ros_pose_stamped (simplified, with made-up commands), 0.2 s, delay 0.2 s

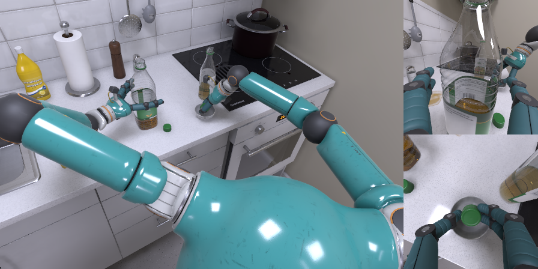R 565 256 45, 23 46 -86, 95 -32 8, 28, tips 0 -24 146, 12 20 146, -12 23 147. L 462 460 144, 89 -46 -1, -46 -89 0, 126, tips 0 76 145, 12 -74 147, -12 -74 147. Camera -249 137 736, 69 10 -72, 21 -97 7
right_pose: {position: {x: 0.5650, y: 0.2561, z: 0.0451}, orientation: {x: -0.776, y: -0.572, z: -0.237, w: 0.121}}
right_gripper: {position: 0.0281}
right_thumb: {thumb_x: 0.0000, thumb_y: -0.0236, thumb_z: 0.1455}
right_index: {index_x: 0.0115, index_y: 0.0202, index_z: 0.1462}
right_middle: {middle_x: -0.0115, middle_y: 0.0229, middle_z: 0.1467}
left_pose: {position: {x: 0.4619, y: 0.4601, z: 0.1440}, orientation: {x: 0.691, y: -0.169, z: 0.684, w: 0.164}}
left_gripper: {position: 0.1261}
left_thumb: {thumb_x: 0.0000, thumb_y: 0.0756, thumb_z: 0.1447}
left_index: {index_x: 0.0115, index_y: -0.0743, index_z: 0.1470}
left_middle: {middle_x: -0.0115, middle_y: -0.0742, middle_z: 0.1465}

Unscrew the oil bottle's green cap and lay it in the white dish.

right_pose: {position: {x: 0.5648, y: 0.2561, z: 0.0445}, orientation: {x: -0.776, y: -0.572, z: -0.237, w: 0.122}}
right_gripper: {position: 0.0127}
right_thumb: {thumb_x: 0.0000, thumb_y: -0.0143, thumb_z: 0.1426}
right_index: {index_x: 0.0115, index_y: 0.0150, index_z: 0.1445}
right_middle: {middle_x: -0.0115, middle_y: 0.0129, middle_z: 0.1437}
left_pose: {position: {x: 0.4263, y: 0.4781, z: 0.1503}, orientation: {x: 0.691, y: -0.170, z: 0.683, w: 0.165}}
left_thumb: {thumb_x: 0.0000, thumb_y: 0.0747, thumb_z: 0.1451}
left_index: {index_x: 0.0115, index_y: -0.0747, index_z: 0.1467}
left_middle: {middle_x: -0.0115, middle_y: -0.0741, middle_z: 0.1466}
